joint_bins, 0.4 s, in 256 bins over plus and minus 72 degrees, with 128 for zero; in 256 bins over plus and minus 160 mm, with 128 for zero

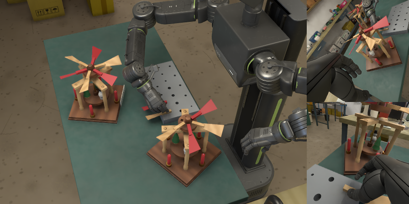R joints 82 28 -99 96 127 -57 -29, 384 21 71, -50 0 -87, 0 100 0, 13, tips 13 22 105, 13 57 106, 5 37 62, -8 34 56, -18 33 50. L joints 72 137 -60 128 136 -67 -44, 236 423 262, 0 0 -100, -82 58 0, 36, tips 12 -15 104, 18 -63 105, 3 -64 105, -10 -64 102, -23 -66 92. Torso joints 663. Base. Camera 739 935 1233, -21 -62 -75, -94 33 -1

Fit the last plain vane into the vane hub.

125 129 124 131 125 134 128 15 128 133 128 128 124 128 128 128 128 128 128 128 128 128 128 128 128 128 128 128 128 128 114 128 128 128 128 128 128 128 128 128 128 128 128 128 128 128 128 128 128 128
